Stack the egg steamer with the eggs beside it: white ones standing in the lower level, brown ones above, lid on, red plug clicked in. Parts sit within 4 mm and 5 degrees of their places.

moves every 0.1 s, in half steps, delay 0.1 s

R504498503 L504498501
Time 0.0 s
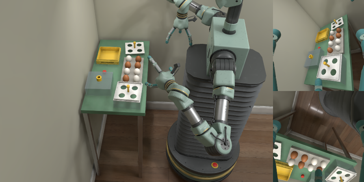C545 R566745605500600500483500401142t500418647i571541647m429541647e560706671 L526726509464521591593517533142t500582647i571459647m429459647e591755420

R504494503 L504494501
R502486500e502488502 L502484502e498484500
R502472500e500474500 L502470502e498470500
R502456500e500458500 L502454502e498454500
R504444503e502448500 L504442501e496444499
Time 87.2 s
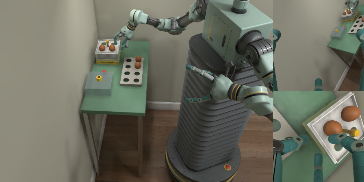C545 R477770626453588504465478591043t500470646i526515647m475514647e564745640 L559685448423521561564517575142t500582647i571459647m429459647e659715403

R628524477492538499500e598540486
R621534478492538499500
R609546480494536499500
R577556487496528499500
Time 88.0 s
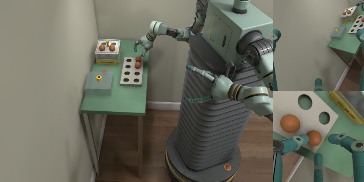C545 R506784620456589513497484599043t500470646i526515647m475514647e593758632 L559685447423521561564517575142t500582647i571459647m429459647e659715403

hold
hold
R500514502
R497530504
R497544504
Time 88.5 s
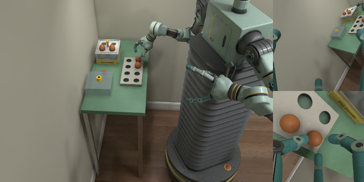C545 R506784620456589513497484599043t500470646i526515647m475514647e594758632 L559685448423521561564517575142t500582647i571459647m429459647e659715403

R497546504
R498540502
R498530502
R500516502
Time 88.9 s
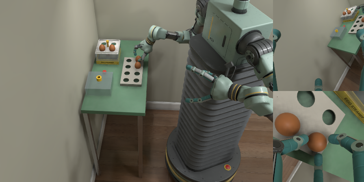C545 R505792621457589513497484599043t500470646i526515647m475514647e596759630 L559685448423521561564517575142t500582647i571459647m429459647e659715403

hold
hold
hold
Rt500503500i497498500m504498500
Rt500504500i496497500m505498500
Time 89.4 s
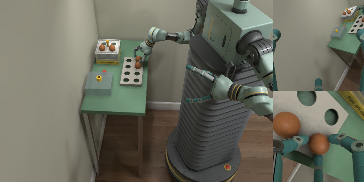C545 R505794621456589513497484599043t500470646i526515647m475514647e596759630 L559685448423521561564517575142t500582647i571459647m429459647e659715403

Rt500504500m505498500
Rt500504501i501500500m501500500
Rt500501500i497499499m502498499
Rt500503498i492496497m507496497
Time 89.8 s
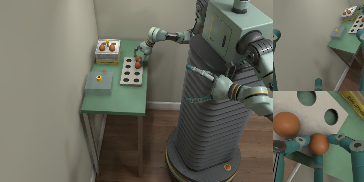C545 R505794621456589513497484599038t500474647i525514647m477513647e596759630 L559685448423521561564517575142t500582647i571459647m429459647e659715403

Rt500505497i490494496m509494496
Rm509495497
R500494502
R498476502i492496497m508496497
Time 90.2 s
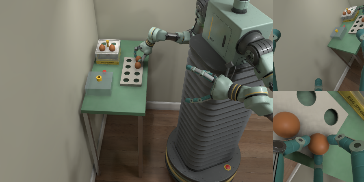C545 R505794621456589513497484599036t500474646i523513646m478512646e596759630 L559685448423521561564517575142t500582647i571459647m429459647e659715403

R491452505
R469430515498500500500
R445418527498502498500
R419418537498504498500t500506498i491495497m509496496
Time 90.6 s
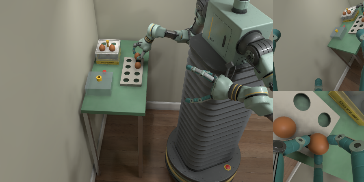C545 R502787622456589513497485599035t500474646i523513646m478512647e593759631 L559685447423521561564517575142t500582647i571459647m429459647e659715403

R406424543t500507498i490494497m511495496
R399432544500504498500t500508497i489493496m512495495
R399432544500504500500
R399432544500504500500
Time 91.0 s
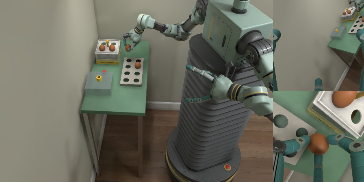C545 R486774629458590513499485599035t500475646i523513647m479512646e574753634 L559685448423521561564517575142t500582647i571459647m429459647e659715403

R399432546498504500500
R399432546498504498500t500506498i491495496m509496496
R399432546t500507498i490494496m510495496
R399432546500504500500t500508497i489494495
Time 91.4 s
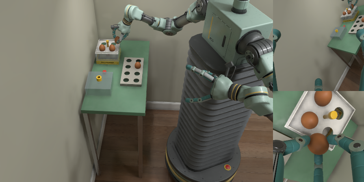C545 R468763636460590514502486599035t500474646i523513646m479512646e556744636 L559685448423521561564517575142t500582647i571459647m429459647e659715403

R399436544500504500500
R404458543500504500500m511495496
R412488540500504500500
R441538527500504500500
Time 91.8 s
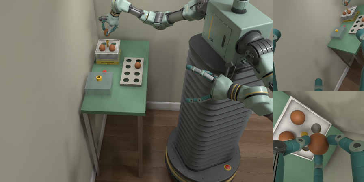C545 R450755644461591514504486599035t500475646i522513646m479512646e539731635 L559685448423521561564517575142t500582647i571459647m429459647e659715403

R469578513500504500500
R491592503
R502580500
R504548499
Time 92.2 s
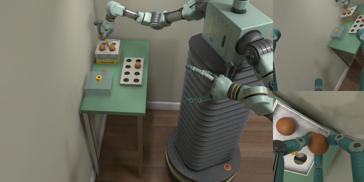C545 R444767646462591515506487599034t500475646i522513646m479512646e534729631 L559685448423521561564517575142t500582647i571459647m429459647e659715403

Rt500506498i492494497m509496496
Rt500505498i494495498m508497497
hold
Rm507496497
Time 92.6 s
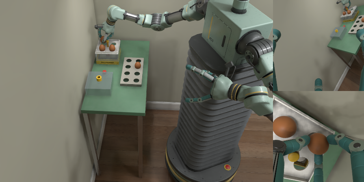C545 R444771646462591515506486599035t500474646i523513647m479512646e536731631 L559685448423521561564517575142t500582647i571459647m429459647e659715403

hold
hold
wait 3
R504506499504500501500
R504514499506500501500
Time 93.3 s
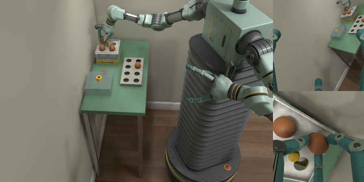C545 R444771646462591515506486599035t500474646i523512647m479512646e536731631 L559685448423521561564517575142t500582647i571459647m429459647e659715403

R505522497506500501500
R502522498
hold
R502506500
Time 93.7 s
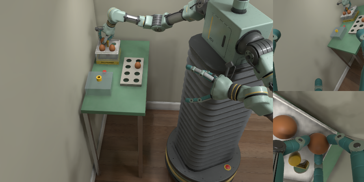C545 R444775646461591518506483598035t500474646i523512647m479512646e537733630 L559685448423521561564517575142t500582647i571459647m429459647e659715403

hold
hold
hold
Rt500504499i494497498m505497498
Rt500501499i498499499m502499499
